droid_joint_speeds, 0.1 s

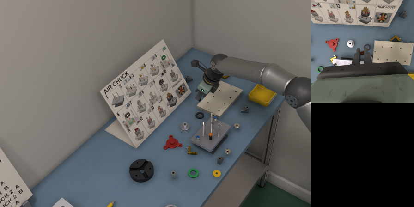R joints -9 43 -4 68 16 48 -30, 751 119 153, 35 19 -92, 48 -88 0, 11. Torso joints 495. Base. Camera -197 790 1256, 65 -31 -70, -51 -85 -9

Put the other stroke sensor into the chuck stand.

[0.25, -0.54, 0.30, 0.67, 0.11, 0.06, -0.87, 1.00, 0.004, 0.000, 0.000, 0.00]
